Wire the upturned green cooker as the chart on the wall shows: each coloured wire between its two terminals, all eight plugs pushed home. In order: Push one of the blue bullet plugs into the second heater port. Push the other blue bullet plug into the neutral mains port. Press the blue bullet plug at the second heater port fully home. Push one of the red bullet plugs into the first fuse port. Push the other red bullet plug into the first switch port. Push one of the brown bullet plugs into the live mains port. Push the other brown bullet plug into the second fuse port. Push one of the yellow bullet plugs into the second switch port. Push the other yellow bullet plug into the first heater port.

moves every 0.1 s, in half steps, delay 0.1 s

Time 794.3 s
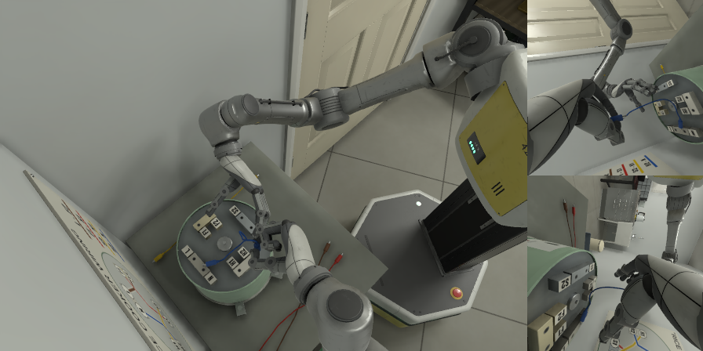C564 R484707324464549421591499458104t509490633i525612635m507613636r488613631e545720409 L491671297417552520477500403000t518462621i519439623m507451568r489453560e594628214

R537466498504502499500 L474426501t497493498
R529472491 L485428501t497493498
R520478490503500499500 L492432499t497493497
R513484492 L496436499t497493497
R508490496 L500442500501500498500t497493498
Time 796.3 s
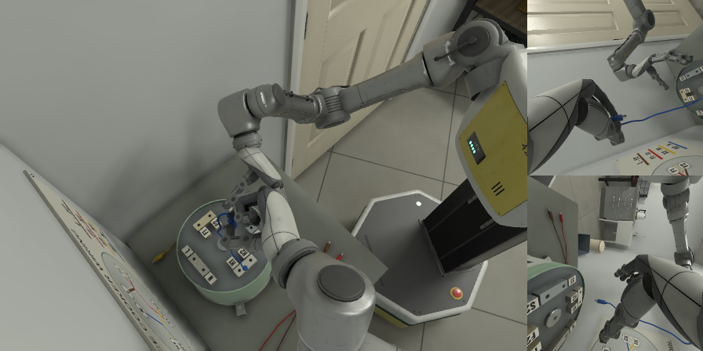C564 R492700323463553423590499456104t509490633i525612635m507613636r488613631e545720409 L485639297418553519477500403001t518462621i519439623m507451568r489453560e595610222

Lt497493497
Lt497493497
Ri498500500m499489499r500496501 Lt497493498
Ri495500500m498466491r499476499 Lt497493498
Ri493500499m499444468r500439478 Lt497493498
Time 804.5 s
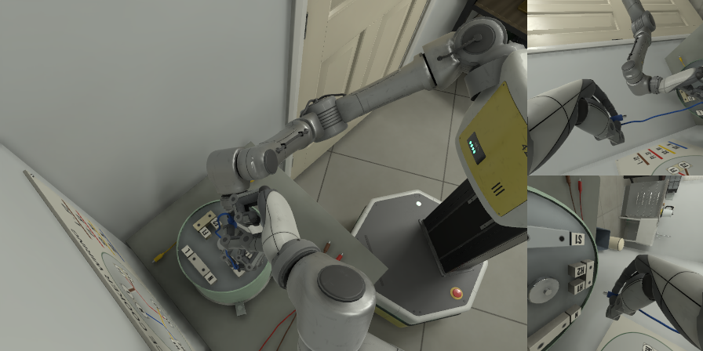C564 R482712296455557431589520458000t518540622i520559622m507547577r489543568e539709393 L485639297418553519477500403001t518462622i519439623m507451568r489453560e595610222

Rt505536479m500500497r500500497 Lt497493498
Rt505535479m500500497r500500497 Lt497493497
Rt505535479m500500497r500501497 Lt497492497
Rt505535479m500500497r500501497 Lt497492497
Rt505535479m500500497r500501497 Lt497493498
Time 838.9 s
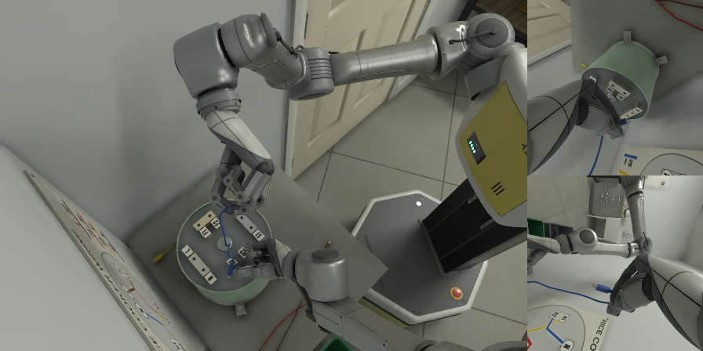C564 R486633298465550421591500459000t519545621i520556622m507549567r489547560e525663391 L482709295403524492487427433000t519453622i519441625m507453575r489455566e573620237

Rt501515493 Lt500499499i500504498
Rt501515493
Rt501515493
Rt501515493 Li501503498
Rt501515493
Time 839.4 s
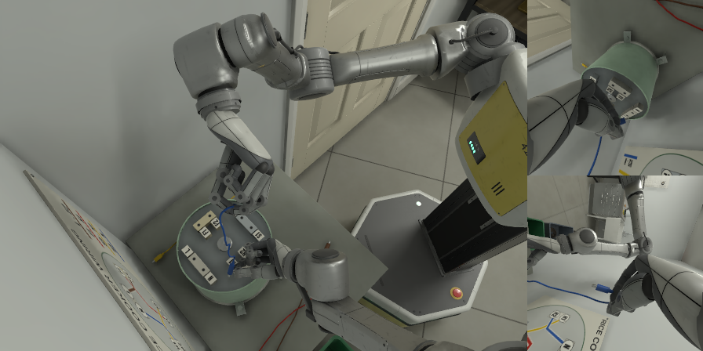C564 R486633298465550421591500459000t519545621i520556622m507549567r489547560e525663391 L482709295403524492487427433000t519453621i519441624m507453574r489455566e573620237

Rt501515493
Rt501515493 Lt500499500
Rt501515493 Lt499505501i500497499m500500501r500501501
Rt501515493 Lt497516501i498487500m499500502r500501503
Rt501515493 Lt496523501i497482500r500501505
Rt501515493 Li498484500m500500502
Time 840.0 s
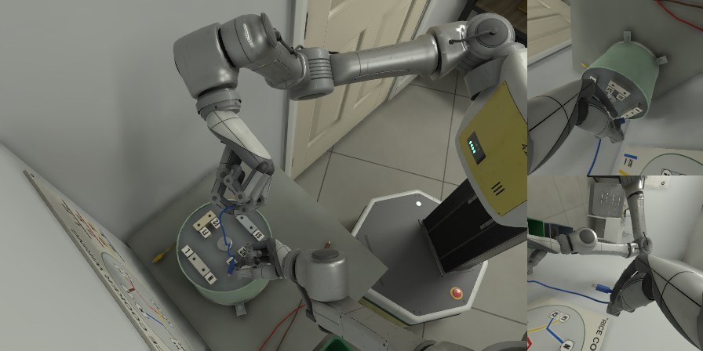C564 R486633298465550421591500459000t519545621i520556622m507549567r489547560e525663391 L482709295403524492487427433015t516471623i517426624m506453576r489457570e573620237

Rt501515493 Li499492500m500500505
Rt501515493 Lm500500504
Rt501515493
Rt501515493 Li500501500
Rt501515493 Lt500499500
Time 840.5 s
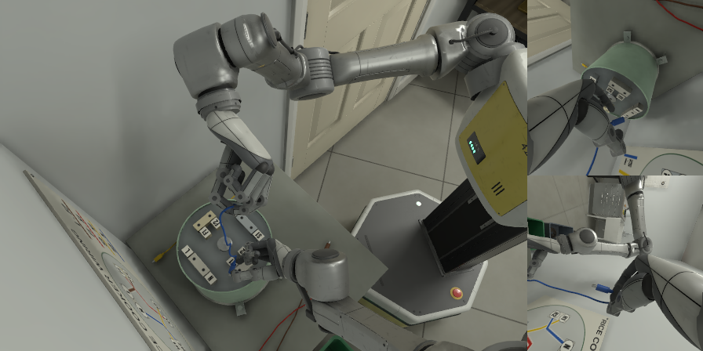C564 R486633298465550421591500459000t519545621i520556622m507549567r489547560e525663391 L482709295403524492487427433024t515477622i517421624m507453580r489456571e573620237

Rt501515493
Rt501515493
Rt501515493
Rt501515493 Lt500498500i500502500
Rt501515493 L499500502504502501500t501495500i501506500
Rt501515493 L497500503508504501500t501495500
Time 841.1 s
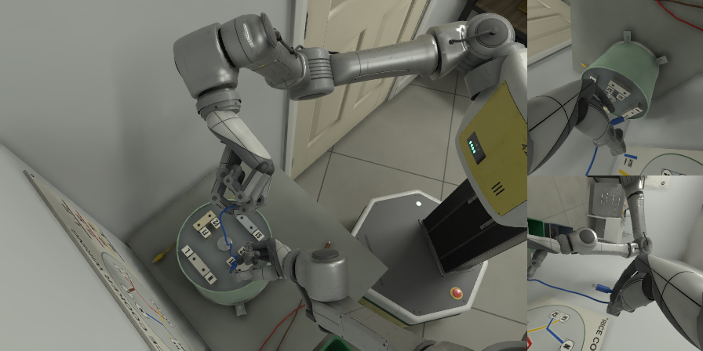C564 R486633298465550421591500459000t519545621i520556622m507549567r489547560e525663391 L482709295403524493487428432020t516474622i517424624m507453580r489456571e573621236

Rt501515493 L496500501510506502500t501495500i501506500
Rt501515493 L496500499509506503500t501495500i501506500
Rt501515493 L496500499508506503500t501495500i500506500
Rt501515493 L497498501506504502500t501495500i500506500
Rt501515493 Lt501495500i500506500
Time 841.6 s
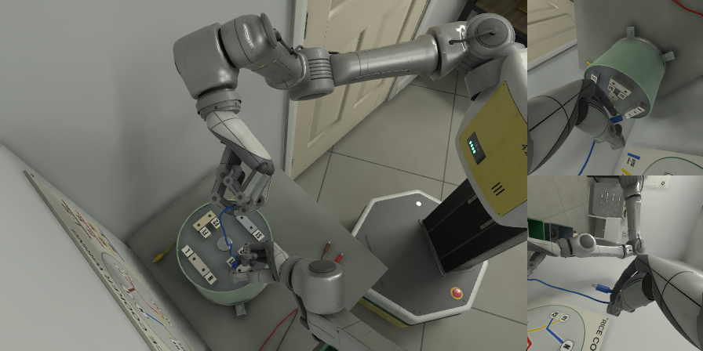C564 R486633298465550421591500459000t519545621i520556622m507549567r489547560e525663391 L480710295403523499485433427006t517466622i518434624m507453580r489456571e575630228

Rt501515493 Lt501495500i501506500
Rt501515493 Lt501495500i501506499
Rt501515493 Lt500498500i500504499
Rt501515493 Lt501486494i502514492m500500499r500500499
Rt501515493 Lt503472486i506526482m500500496r500500497
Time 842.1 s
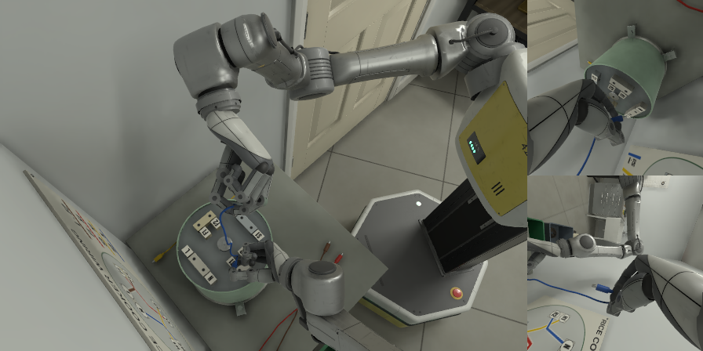C564 R486633298465550421591500459000t519545621i520556622m507549567r489547560e525663391 L480710295403523499485433427000t518462623i519439624m507453580r489456571e575631228

Rt501515493 Lt505463477i508533472
Rt501515493 Lt505464479i508532474m500500497r500500497
Rt501515493 Lt504465480m500500497r500500497
Rt501515493 Lt504466482i508533474m500500497r500500497
Rt501515493 Lt504467482m500500497r500499497
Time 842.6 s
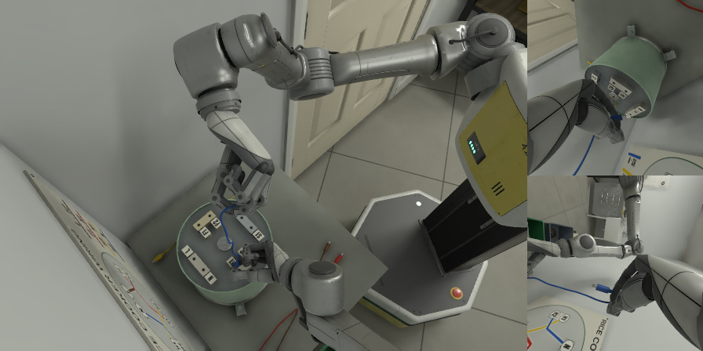C564 R486633298465550421591500459000t519545621i520556622m507549567r489547560e525663391 L480710295403523499485433427000t518459621i519438623m507453574r489456566e575631228

Rt501515493 Lt504467481m500500497r500499497
Rt501515493 Lt503474487i506528482r500500498
Rt501515493 Lt501491496i502511495m500500501r500501501
Rt501515493 Lt500501500i500500501
Rt501515493 Li500499500
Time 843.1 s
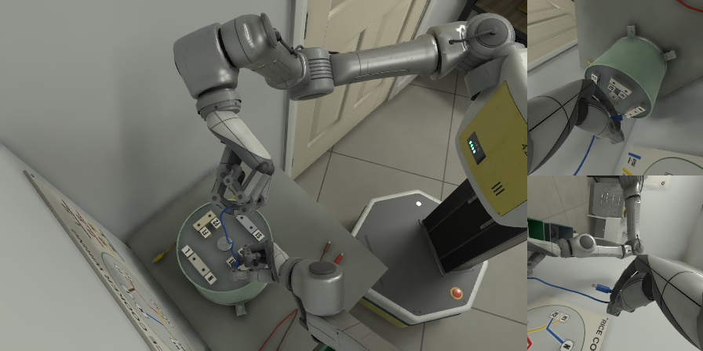C564 R486633298465550421591500459000t519545621i520556622m507549567r489547560e525663391 L480710295403523499485433427000t518461621i519438624m507453573r489456564e575631228

Rt501515493 Lr500500501
Rt501515493 Lt500500499i500500499
Rt501515493 Lt500502500i500498499
Rt501515493 Lt499507500i499493499m500500502r500500502
Rt501515493 Lt499509501i499491499m500500505r500500504
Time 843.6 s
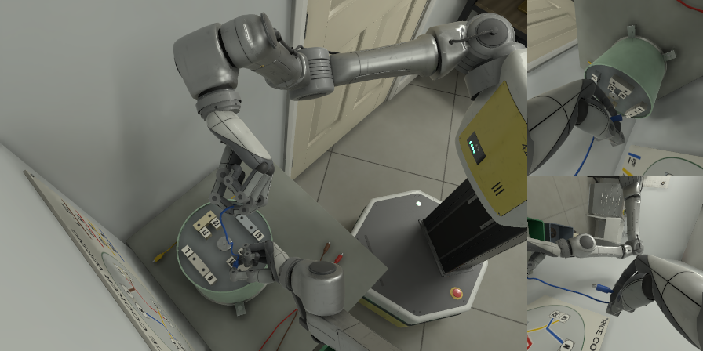C564 R486633298465550421591500459000t519545621i520556622m507549567r489547560e525663391 L480710295403523499485433427004t517464621i519434623m507453573r489457566e575631228

Rt501515493 Lt499506501i499495500m500500505r500500504
Rt501515493 Lm500500504r500500504
Rt501515493 L504498501i500501501
Rt501515493 Lm500500502
Rt501515493 L506500500
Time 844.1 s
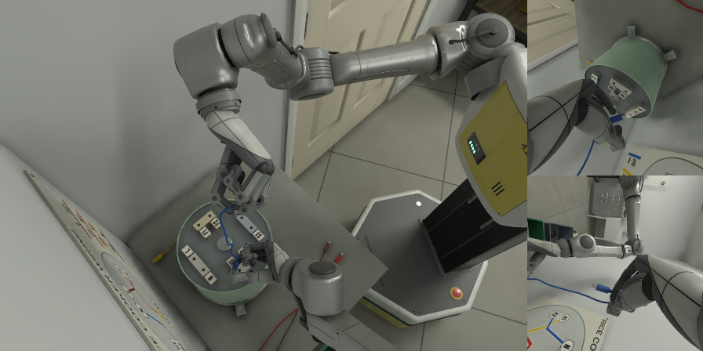C564 R486633298465550421591500459000t519545621i520556622m507549567r489547560e525663391 L480710295403523499485433427013t516470622i518429624m507453579r489457571e575631228

Rt501515493 L509500499
Rt501515493 L509498499
Rt501515493 L506498500
Rt501515493
Rt501515493
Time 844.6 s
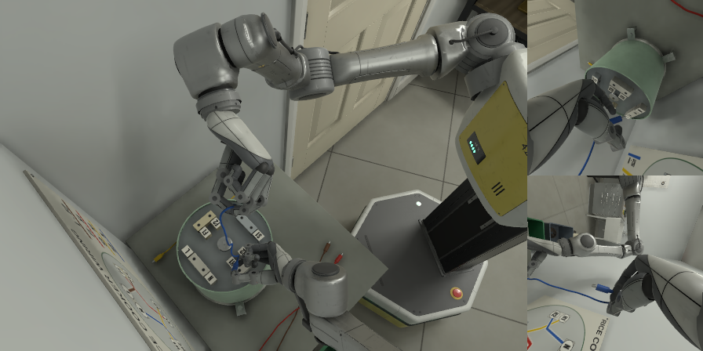C564 R486633298465550421591500459000t519545621i520556622m507549567r489547560e525663391 L481710295403523499485433427013t516470622i518429624m507453580r489457571e576631227

Rt501515493
Rt501515493
Rt501515493 Lt500499500i500502500
Rt501515493 L501496504t501495500i501505500
Rt501515493 L500496506
Rt501515493 Lt501495500i501505500
Rt501515493 L501498503t501495500i500505500
Rt501515493 Li500505500
